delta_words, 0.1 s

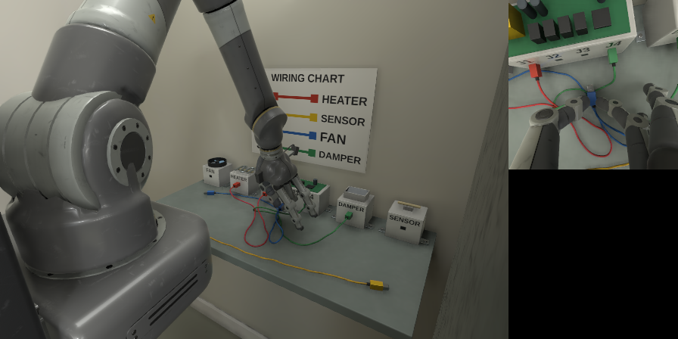R 70 405 784, 16 96 23, 67 7 -74, 9, tips 0 -18 175, 30 95 177, 0 14 177, -30 95 176. Base. Camera 467, -1 35 94, 100 2 0

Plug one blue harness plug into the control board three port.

R right 9 down 2 away 14 tipnear 3 ccw 1 tipleft 2 close 9t500526487i500500500m500464480r500500500 B500500500
